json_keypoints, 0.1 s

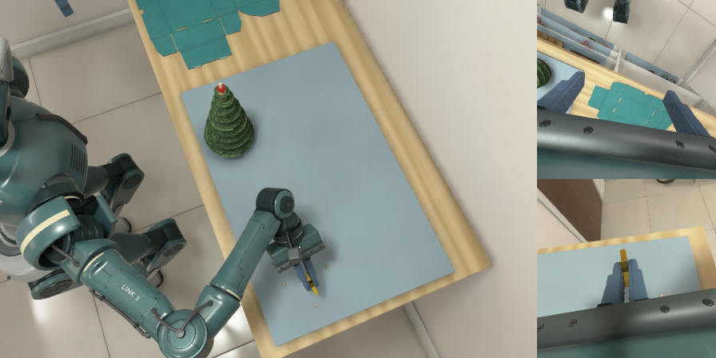R 401 -564 96, -8 -76 -64, -99 12 -1, 8. L 288 209 345, 0 0 -100, 0 100 0, 110. Base. Camera 259 -613 1116, 19 27 -94, 82 -58 0
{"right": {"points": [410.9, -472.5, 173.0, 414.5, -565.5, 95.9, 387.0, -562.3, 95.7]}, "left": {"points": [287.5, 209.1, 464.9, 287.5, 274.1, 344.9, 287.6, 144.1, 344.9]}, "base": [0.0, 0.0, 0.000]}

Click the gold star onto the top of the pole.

{"right": {"points": [404.8, -427.2, 206.7, 418.3, -518.7, 129.6, 398.3, -519.4, 129.5]}, "left": {"points": [287.4, 209.2, 464.9, 287.4, 274.1, 344.9, 287.5, 144.1, 345.0]}, "base": [-0.2, 0.1, 0.000]}
